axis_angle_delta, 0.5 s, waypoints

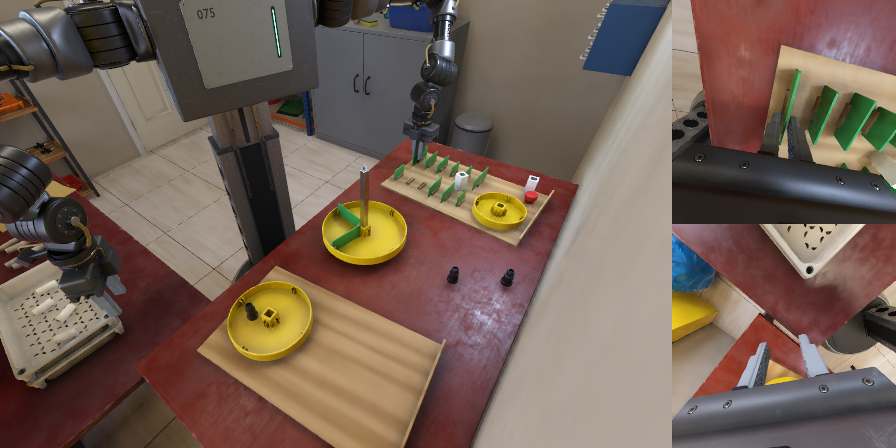R 382 -423 150, 0 0 -100, -97 22 0, 42. L 166 520 42, 0 0 -100, 95 31 0, 12. Base. Camera 938 -217 679, -65 34 -68, 50 87 -5

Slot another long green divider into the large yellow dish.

right position: 0.0 -0.1 0.0; rotation: -0.07 -0.01 1.00 0.5
left position: 0.0 0.0 1.0; gripper: 0.0
base: 0.0 0.0 0.0
